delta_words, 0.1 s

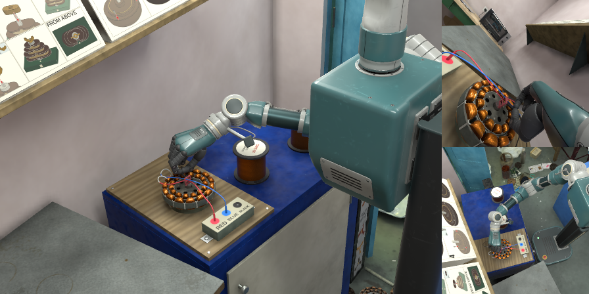R -158 903 1213, -48 87 -10, -67 -43 -60, 0, tips 18 39 106, 19 52 107, 7 44 67, -10 41 60, -21 41 55. Base. Camera 969, -3 56 83, 100 5 0

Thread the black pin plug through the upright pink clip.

R right 4 near 4 tipaway 0t500502499i500499499m500500500r500500500l500500500 B500500500
